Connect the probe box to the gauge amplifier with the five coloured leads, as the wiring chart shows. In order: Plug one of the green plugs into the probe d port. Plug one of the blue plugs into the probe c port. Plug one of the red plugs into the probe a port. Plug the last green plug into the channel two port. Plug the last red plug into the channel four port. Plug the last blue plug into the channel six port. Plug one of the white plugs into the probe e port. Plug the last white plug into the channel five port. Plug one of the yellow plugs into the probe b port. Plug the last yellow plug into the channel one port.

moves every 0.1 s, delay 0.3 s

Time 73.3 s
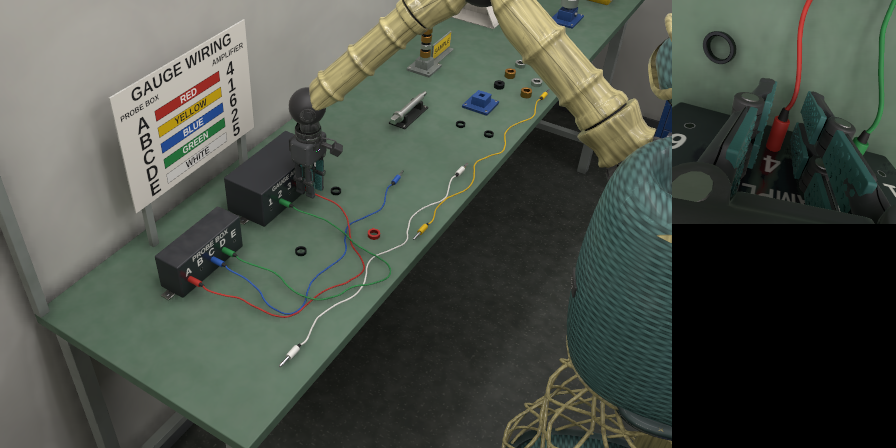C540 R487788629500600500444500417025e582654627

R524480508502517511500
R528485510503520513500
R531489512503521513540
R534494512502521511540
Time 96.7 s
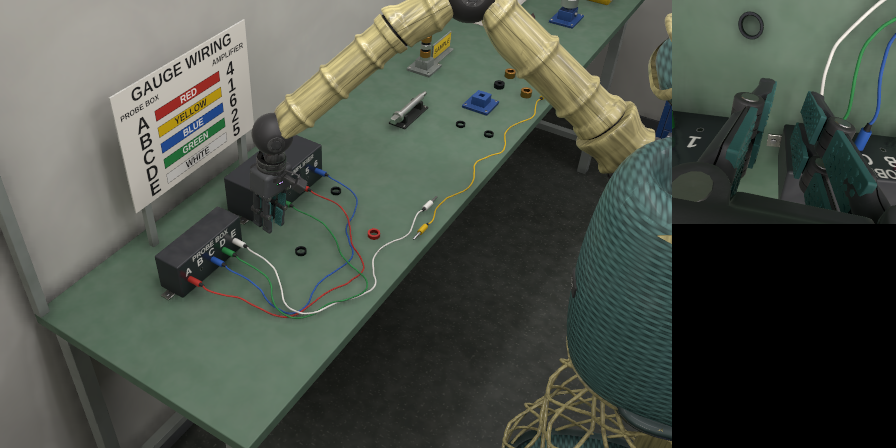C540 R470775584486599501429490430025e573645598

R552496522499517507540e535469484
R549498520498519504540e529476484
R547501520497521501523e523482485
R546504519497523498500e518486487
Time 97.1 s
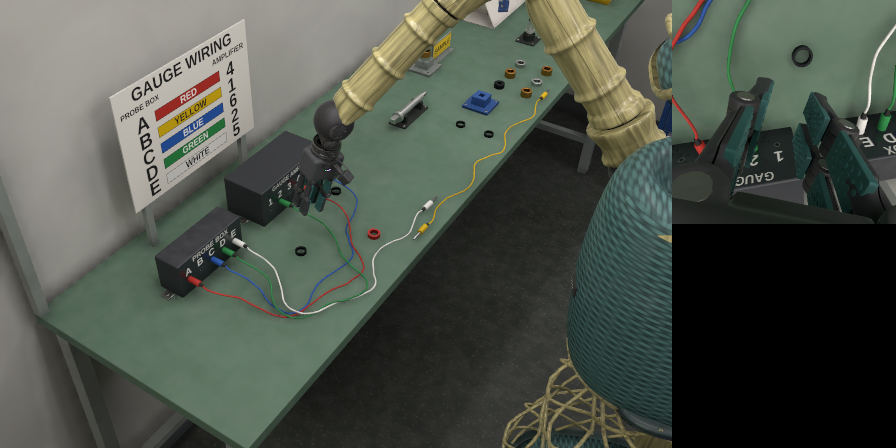C540 R493772593472596505416478451051e591628592

R548506519496524497500e516488489
R550507519496524496500e515490491
R552508520496523496500e515491495
R552509520496523497500e514492497
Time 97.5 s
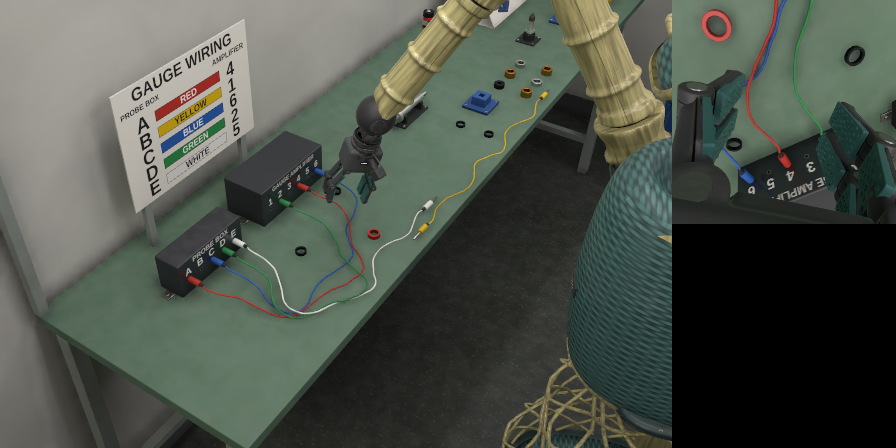C540 R514773601474596508405476483074e600621587

R552510520495524497500e513493500
R553509520495524497500e513494503
R553509520496524497500e513495505
R552509519496523497500e513496507
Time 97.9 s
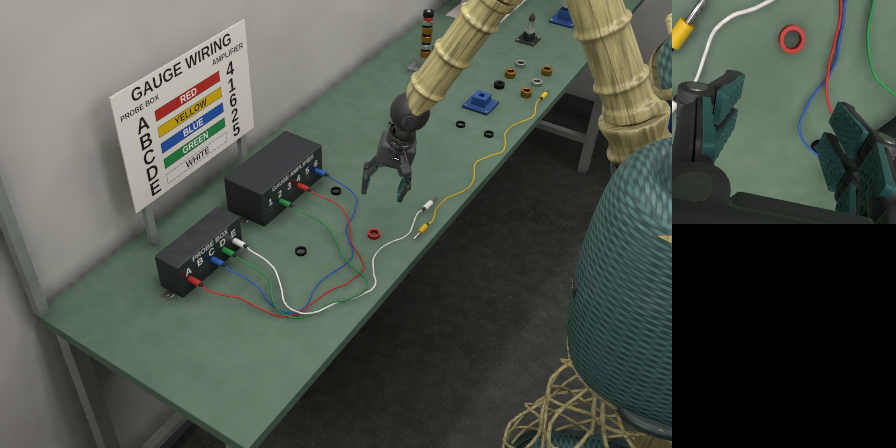C540 R537777610481598509404479519074e607617586

R544508516496519497500
R533506513497515497500
R518503507499509498500
R505501502
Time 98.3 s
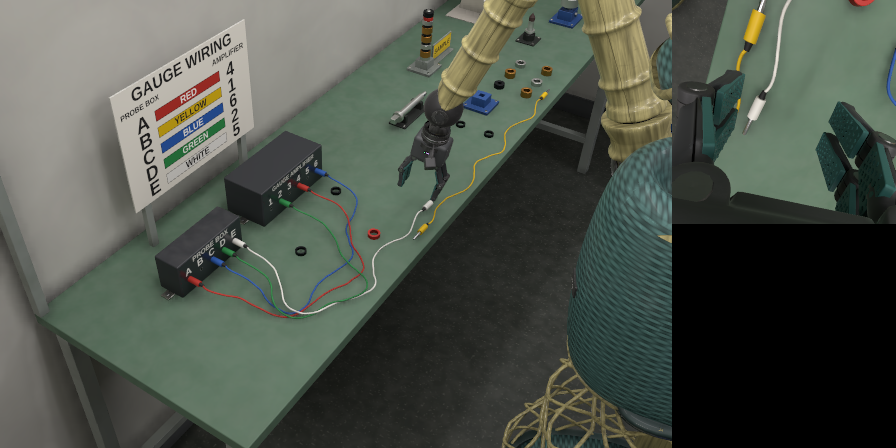C540 R559781617486599508415484550074e613615590

hold
hold
R494509500498500496460
R488519500495502493460
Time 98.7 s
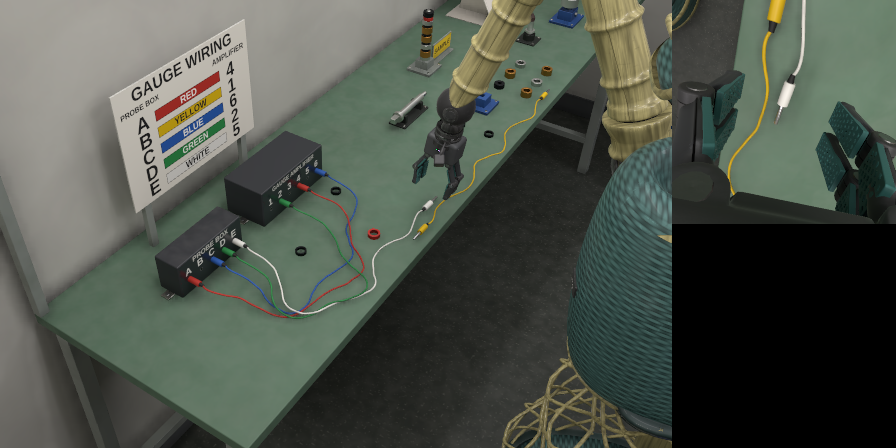C540 R563782619489599508419486557074e614615591

R485526500495502492460
R488527500496502494469
R494523499497501497500
R499519499
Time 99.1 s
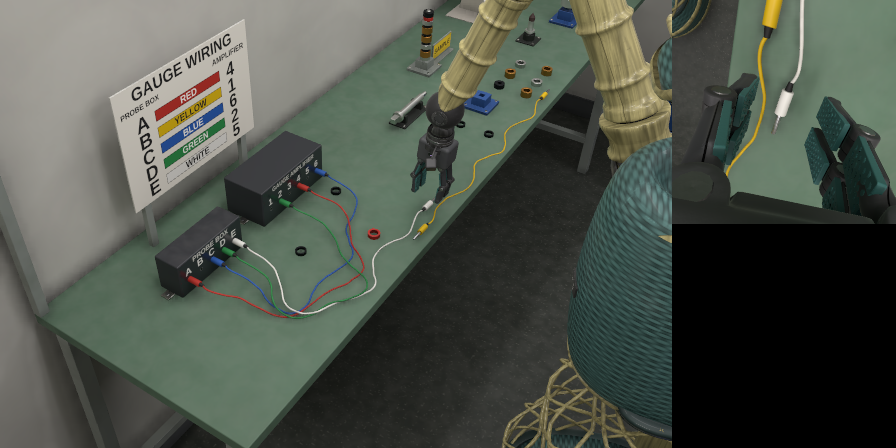C540 R559789620497600502420496559032e604621595

R500515500500500500500
R500511500
R500506499
hold
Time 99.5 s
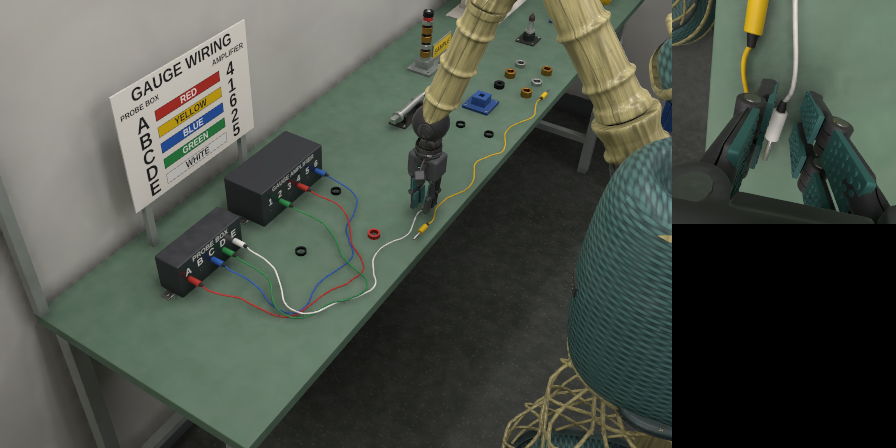C540 R558798620500600500420500560023e596627600

hold
hold
R500499500500500500477
hold
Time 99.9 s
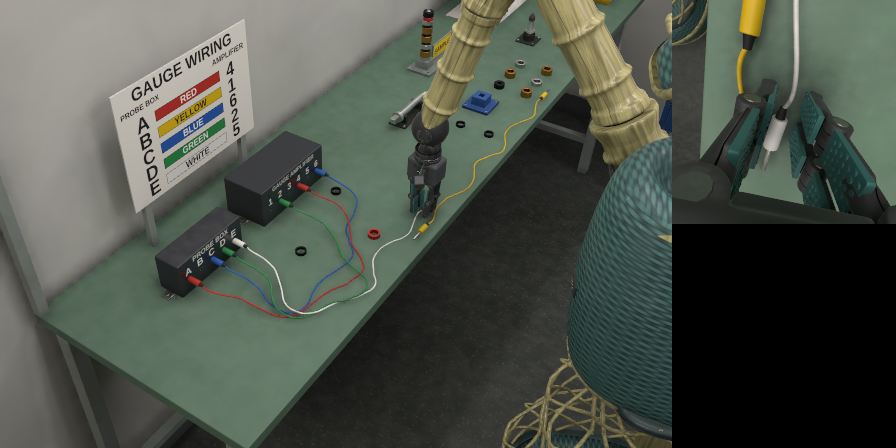C540 R558799619500600500420500560023e594628600

hold
R500500499
hold
hold
hold
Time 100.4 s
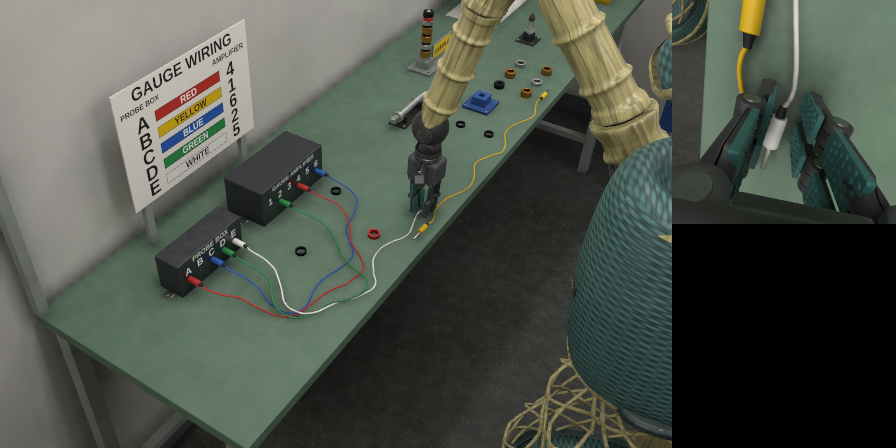C540 R558799620500600500420500560021e594628601

hold
R500498500
R500488500
R499476499e521485493
R494466496e526481487
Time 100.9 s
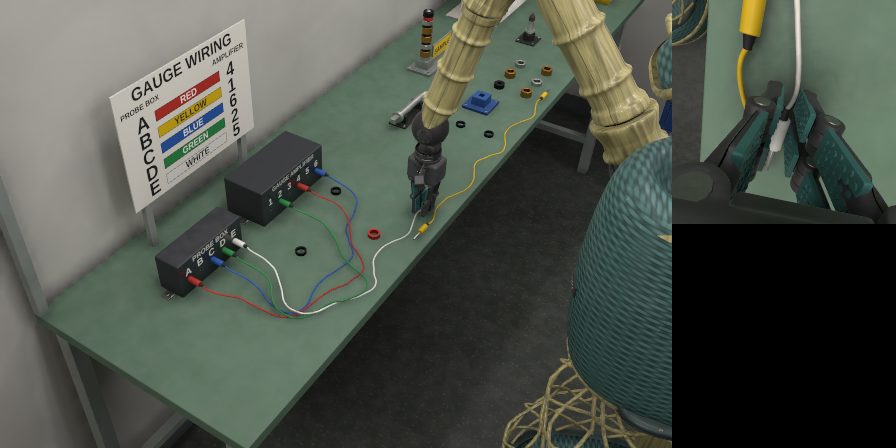C540 R558799619500600500420500560012e595628600

R487462493501498500500e525480481
R480467490503490503500e520484482
R474476488505481507500e515488486
R468480486505477508500e510492488
